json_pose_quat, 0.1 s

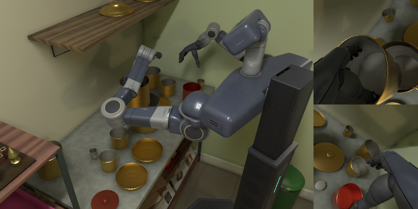R 539 -262 285, 0 0 -100, 97 24 0, 96, tips 15 -12 123, 21 106 124, 4 106 125, -13 107 122, -28 104 102. L 538 119 272, -13 1 -99, -99 -4 13, 96, tips 17 0 126, 24 -126 114, 4 -126 120, -14 -122 115, -27 -87 109. Base. Camera -352 776 970, 61 -54 -58, -67 -74 -1
{"right": {"position": [0.539, -0.262, 0.285], "rotation": [0.000, 0.616, 0.788, 0.000], "gripper": 0.096, "thumb": [0.015, -0.012, 0.123], "index": [0.021, 0.106, 0.124], "middle": [0.004, 0.106, 0.125], "ring": [-0.013, 0.107, 0.122], "little": [-0.028, 0.104, 0.102]}, "left": {"position": [0.538, 0.119, 0.272], "rotation": [0.042, 0.718, -0.693, -0.053], "gripper": 0.096, "thumb": [0.017, 0.000, 0.126], "index": [0.024, -0.126, 0.114], "middle": [0.004, -0.126, 0.120], "ring": [-0.014, -0.122, 0.115], "little": [-0.027, -0.087, 0.109]}, "base": [0.000, 0.000, 0.000]}

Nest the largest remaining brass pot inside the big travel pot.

{"left": {"position": [0.547, 0.077, 0.273], "rotation": [0.037, 0.690, -0.721, -0.052], "thumb": [0.020, 0.032, 0.113], "index": [0.027, -0.134, 0.107], "middle": [0.004, -0.135, 0.115], "ring": [-0.019, -0.133, 0.108]}}
